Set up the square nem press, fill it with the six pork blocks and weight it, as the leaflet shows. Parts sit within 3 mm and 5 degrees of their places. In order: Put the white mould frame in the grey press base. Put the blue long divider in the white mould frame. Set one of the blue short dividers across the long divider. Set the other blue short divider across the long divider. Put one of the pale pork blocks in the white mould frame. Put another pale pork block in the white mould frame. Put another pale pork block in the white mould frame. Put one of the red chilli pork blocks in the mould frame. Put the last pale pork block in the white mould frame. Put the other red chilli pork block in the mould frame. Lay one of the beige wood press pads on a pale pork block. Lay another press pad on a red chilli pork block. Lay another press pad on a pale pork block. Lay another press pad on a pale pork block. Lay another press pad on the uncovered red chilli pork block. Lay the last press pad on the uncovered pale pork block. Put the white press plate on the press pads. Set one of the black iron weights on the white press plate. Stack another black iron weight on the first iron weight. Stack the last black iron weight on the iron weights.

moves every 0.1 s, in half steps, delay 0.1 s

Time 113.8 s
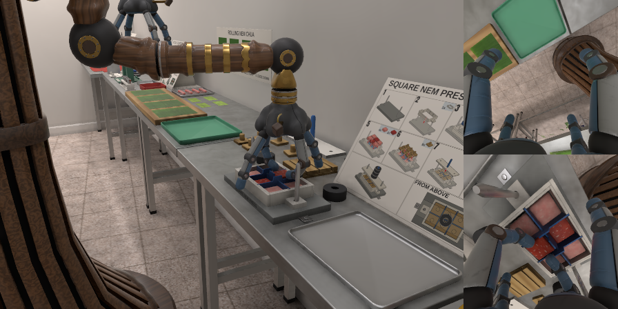C520 R526593477500600500448500585038t500470663i621500675m500528663r378500674e423512473 L418524609500600500564500423195t500610679i610500679m500390679r390500679e318471633

Rt500496500i513500492m500506500r487500493
R499500498t500497500i516500490r484500490
Ri516500489m500503500r484500489
Ri514500490r487500490
Ri510500492r491500493
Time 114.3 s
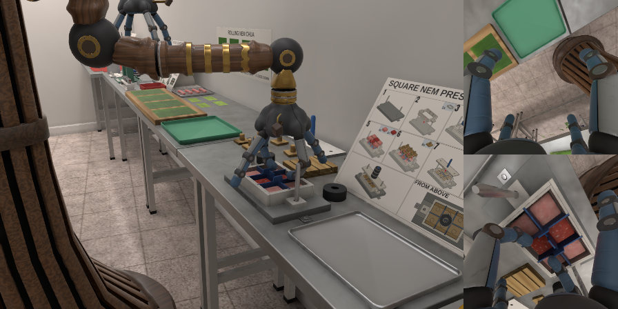C520 R526593477500600500448500585048t500466663i637500665m500533663r362500664e423512473 L417524609500600500564500423195t500610679i610500679m500390679r390500679e318471633

Rr494500495
Ri502500498
R501490496i504500496
R501474491i505500496
R507460478
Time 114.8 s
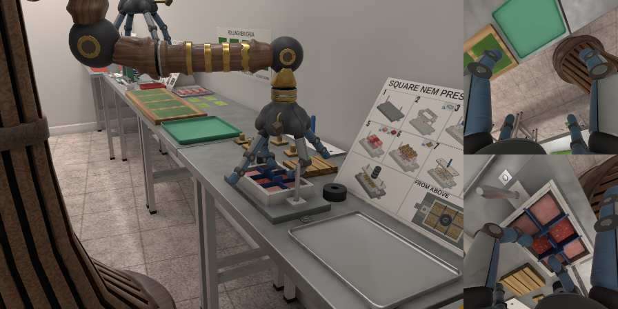C520 R526592477500600500448500585048t500466663i643500661m500533663r355500658e423512473 L417524609500600500564500423195t500610679i610500679m500390679r390500679e318471633

R514452463
R519454457500502500500i501500499
R516464462
R511478477500500500500
R503492490
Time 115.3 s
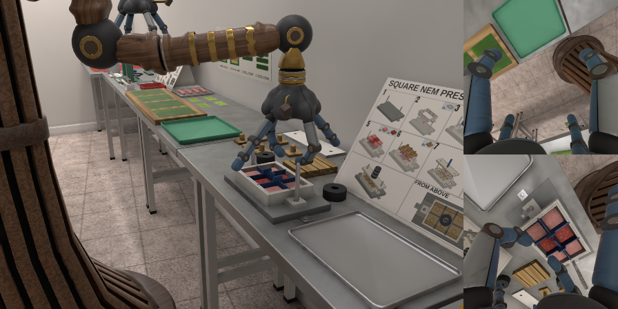C520 R530581468500600500448500586048t500466663i646500657m500533663r354500658e426513470 L417524609500600500564500423195t500610679i610500679m500390679r390500679e318471633

hold
hold
Rt500501500i498500501r501500501
Rt500515501i483501513m499498506r510501509
Rt500532507i446503530m499500518r554502530
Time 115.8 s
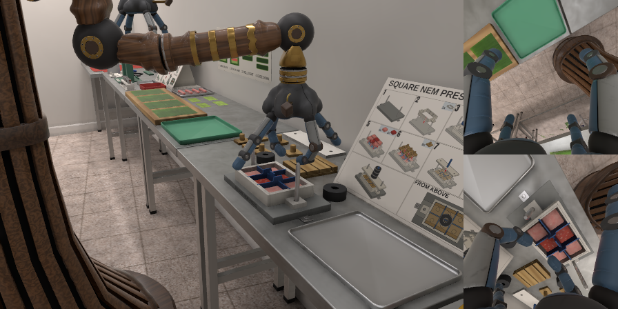C520 R530580468500600500448500586047t500467663i645500659m500533663r355500658e426513470 L417524609500600500564500423195t500610679i610500679m500390679r390500679e318471633

Rt500550502i411504532m499497522r591503533
Rt500550492i403504520m499499518r594503523
Rt500533488m500497509r560502506
Rm500497503r530501498
Rt500504497m500495500
